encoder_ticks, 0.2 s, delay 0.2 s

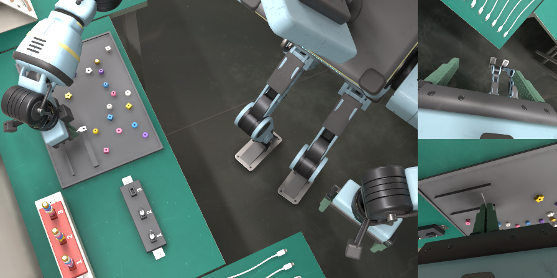R joints 126 38 -110 56 -65 91 -139, 594 -347 840, -28 13 -95, -43 -91 0, 1. L joints 7 132 40 114 128 -82 45, 426 284 1056, 0 0 -100, 0 -100 0, 110. Torso joints 352. Base. Camera 833 216 2099, -32 -22 -92, -64 76 4
3480,2476,791,2690,1307,3085,463,1,2124,3555,2504,3350,3504,1120,2562,110,352,0,0,2048

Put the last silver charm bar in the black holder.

3578,2545,779,2960,1177,2969,665,0,2123,3555,2504,3350,3504,1121,2561,110,352,0,0,2048
